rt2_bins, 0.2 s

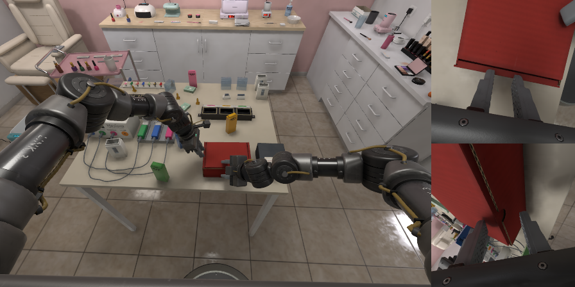R 529 -27 80, 50 50 -71, -82 -1 -58, 46. L 612 73 85, 0 -37 -93, -100 0 0, 25. Base. Camera 123 1 742, 63 1 -77, 2 -100 0

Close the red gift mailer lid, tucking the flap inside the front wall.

0 127 128 123 128 128 128 149 128 128 128 128 128 128 197 128 128 128
